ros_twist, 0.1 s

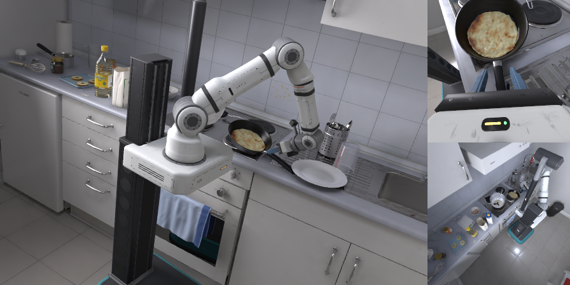R 236 427 58, -73 26 -63, 29 95 5, 50. Base. Camera 824 -1053 771, -47 77 -42, 80 58 16

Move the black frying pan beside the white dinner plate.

twist: {linear: {x: 0.004, y: 0.000, z: -0.008}, angular: {x: 0.00, y: 0.00, z: 0.00}}
gripper: {position: 0.051}
cmd_vel: {linear: {x: 0.000, y: 0.000}, angular: {z: 0.00}}
